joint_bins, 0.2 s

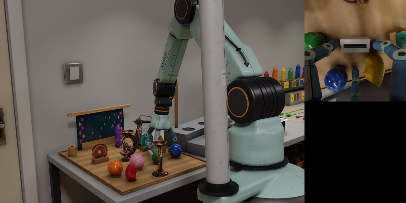R joints 9 36 110 14 29 31, 470 -52 34, 4 10 -99, 62 -78 -5, 82, tips 0 -49 146, 42 24 147, -42 25 146. Torso joints 319. Base. Camera -537 757 469, 78 -60 -18, -62 -79 -2

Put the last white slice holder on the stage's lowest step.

128 130 128 129 126 127 147 128 128 128 128 128 128 128 128 128 128 128 128 128
